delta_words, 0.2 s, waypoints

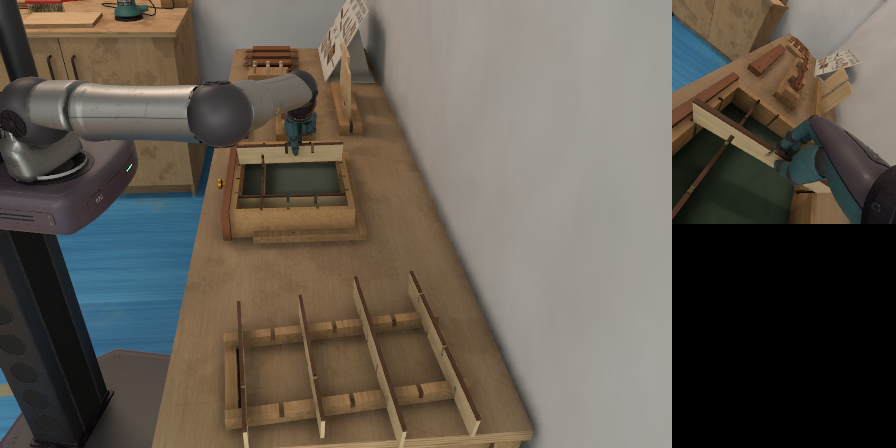R -87 613 1221, 2 100 6, -7 -6 100, 1, tips 15 37 124, 25 53 126, 5 53 125, -10 43 56, -21 39 55. Base. Camera 724, 1 57 82, 100 -2 0

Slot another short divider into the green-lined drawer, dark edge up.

R down 5 close 1t502520492i497490496m500491496r500500500l501500500 B500500500
